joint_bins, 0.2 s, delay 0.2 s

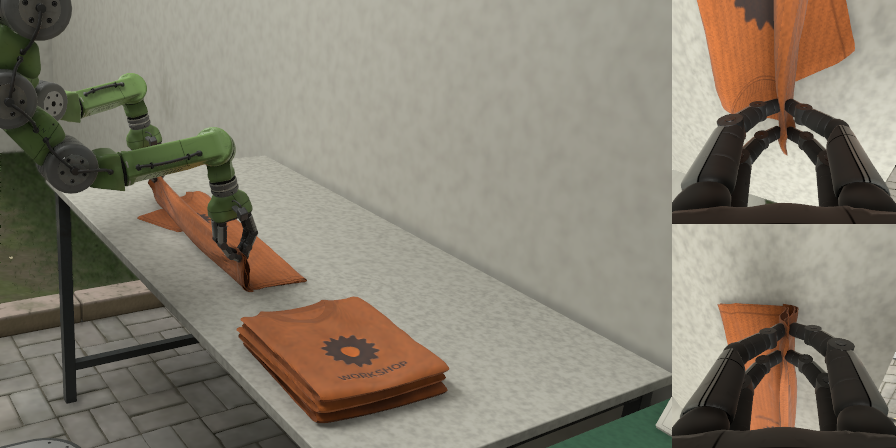R joints -3 -20 47 71 149 99 -28, 506 -181 93, 26 0 -96, -96 0 -26, 0, tips 18 -4 147, 18 13 147, -18 8 148, -18 -8 147. L joints 30 -8 50 52 37 -97 -1, 514 409 96, 26 0 -96, -96 0 -26, 0, tips 19 7 147, 18 -9 147, -18 -8 147, -18 9 147. Torso joints 833. Base. Camera -218 -1695 775, 51 79 -34, 85 -51 8

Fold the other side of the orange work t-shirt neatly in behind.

128 138 132 123 125 136 126 0 128 128 128 128 128 128 128 128 128 128 128 128 125 139 130 121 131 123 134 0 128 128 128 128 128 128 128 128 128 128 128 128 128 128 128 128
